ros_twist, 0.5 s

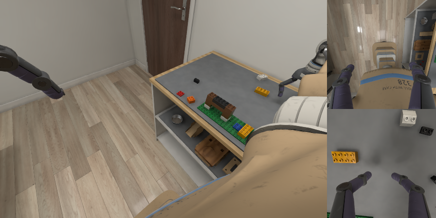R 92 -810 69, 0 0 -100, -99 -12 0, 47, tips 0 -32 146, 0 31 146. L 279 52 399, 0 0 -100, 0 -100 0, 126, tips 0 75 146, 0 -74 147. Base. Head -38 48. Camera 86 -52 510, 53 -41 -74, -62 -79 0

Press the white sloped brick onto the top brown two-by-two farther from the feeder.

right_twist: {linear: {x: -0.002, y: -0.001, z: -0.003}, angular: {x: 0.00, y: 0.00, z: 0.00}}
right_gripper: {position: 0.047}
right_thumb: {thumb_x: 0.000, thumb_y: 0.000, thumb_z: 0.000}
right_index: {index_x: 0.000, index_y: 0.000, index_z: 0.000}
left_twist: {linear: {x: -0.002, y: -0.005, z: 0.000}, angular: {x: 0.00, y: 0.00, z: 0.00}}
left_gripper: {position: 0.126}
left_thumb: {thumb_x: 0.000, thumb_y: 0.000, thumb_z: 0.000}
left_index: {index_x: 0.000, index_y: 0.000, index_z: 0.000}
cmd_vel: {linear: {x: -0.038, y: -0.134}, angular: {z: -0.004}}
head: {pan: 0.00, tilt: 0.00}
